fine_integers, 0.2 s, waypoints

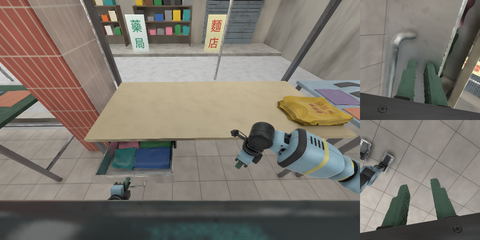R 354 -278 905, 1 -1 -100, 71 -71 1, 32. L 324 280 745, 82 1 -58, 58 1 82, 13. Base. Head 0 45. Camera 96 0 1442, 71 0 -71, 0 -100 0
35394,-27807,90461,28967,11958,63,3164,32407,27968,74457,16366,16561,8595,1311,0,0,0,-10,7846

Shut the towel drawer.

35459,-27777,90505,28889,12164,58,3165,36616,27991,74447,16366,16551,8586,1320,10,-44,0,-32,7846
